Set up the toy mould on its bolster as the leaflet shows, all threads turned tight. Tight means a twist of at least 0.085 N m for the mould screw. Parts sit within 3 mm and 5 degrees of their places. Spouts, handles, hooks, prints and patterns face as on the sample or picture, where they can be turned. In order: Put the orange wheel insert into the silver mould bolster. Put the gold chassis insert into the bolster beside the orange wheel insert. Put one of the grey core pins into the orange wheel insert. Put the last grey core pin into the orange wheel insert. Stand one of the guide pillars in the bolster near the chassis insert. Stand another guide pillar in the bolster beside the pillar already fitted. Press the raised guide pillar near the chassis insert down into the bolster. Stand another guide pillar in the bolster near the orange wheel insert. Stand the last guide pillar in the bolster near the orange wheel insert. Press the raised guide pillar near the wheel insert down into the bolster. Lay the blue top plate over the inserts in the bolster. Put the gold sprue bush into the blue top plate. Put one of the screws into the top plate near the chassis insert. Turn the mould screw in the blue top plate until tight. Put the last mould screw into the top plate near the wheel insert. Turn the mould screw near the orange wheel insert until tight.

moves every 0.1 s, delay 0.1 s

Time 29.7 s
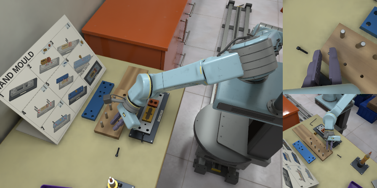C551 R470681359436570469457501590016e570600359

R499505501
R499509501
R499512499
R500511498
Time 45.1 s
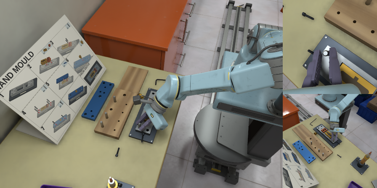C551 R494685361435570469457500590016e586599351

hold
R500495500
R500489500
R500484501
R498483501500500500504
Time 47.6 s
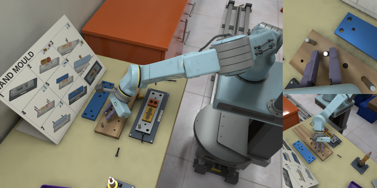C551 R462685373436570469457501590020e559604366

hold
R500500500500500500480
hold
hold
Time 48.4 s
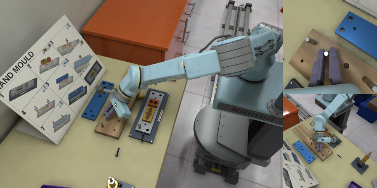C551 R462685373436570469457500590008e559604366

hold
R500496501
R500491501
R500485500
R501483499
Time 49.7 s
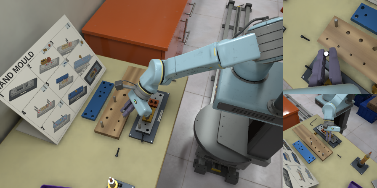C551 R485671364436570469457500590008e584587360

R539507485
R531515488
R519519492
R508516497
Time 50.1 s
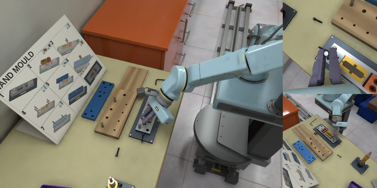C551 R500675358436570469457500590008e595589354

R503511499
R501506500
R500503500
hold
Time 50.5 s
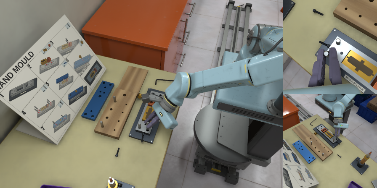C551 R502679358436570469457500590008e595592352

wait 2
R500501500
R500503500
R500505499
R500506499
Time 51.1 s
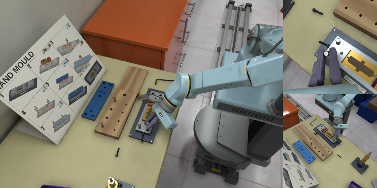C551 R501680358436570469457500590008e594593351

R500506500
R500505501
R500507500500500500500
R500509500
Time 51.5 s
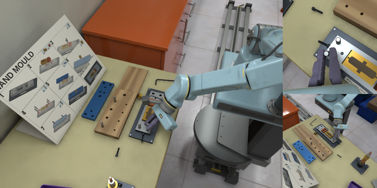C551 R501681358435570469457501590008e594595350

R500510500
R500512500
R500514500
R500516500
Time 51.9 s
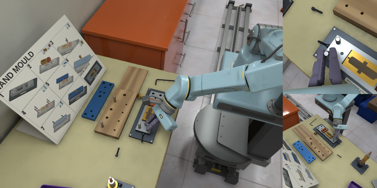C551 R501682358435569468457501590008e594597349

R499501499500500500500
R499500499501500499500
hold
hold
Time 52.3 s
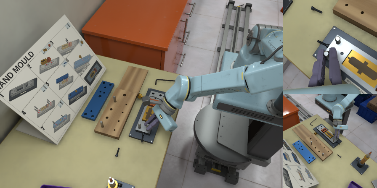C551 R501683358435569468457501590008e594596350

R500499500500500500500
hold
R500500500501500500510
R500500500501500499508
hold
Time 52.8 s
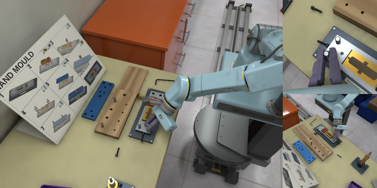C551 R501683358435570469457500590010e594596350

hold
R500499500
R500497501
R499493501
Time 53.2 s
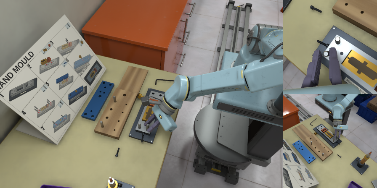C551 R501682358436570469457500590016e594595350

R499487501
R499482501
R500487500
hold
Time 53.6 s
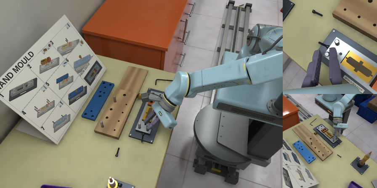C551 R501676358436570469457501590016e594589354

hold
hold
R502501495
R504502491
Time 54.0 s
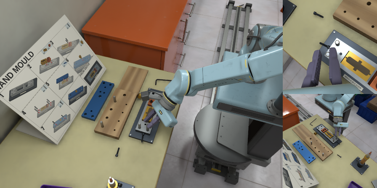C551 R501676358436570469457500590016e595589354

R504504493
R501506498
R500508499
R500512499
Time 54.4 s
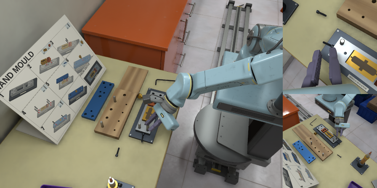C551 R502677356435569469457501590016e596591352

R500516499
R500521499
R500525499
R500525499
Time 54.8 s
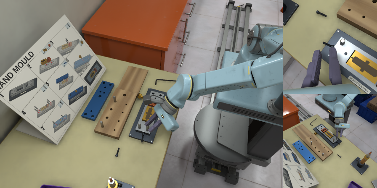C551 R502679355434568468457501590016e596594350

R500522500
R501521500
R501516500
R500509500
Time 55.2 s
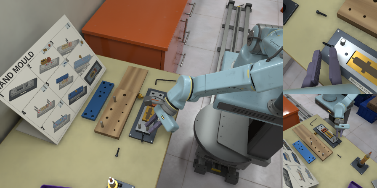C551 R502679355433567468457501590016e596595350

R500502501
R500496501
R500494501
hold
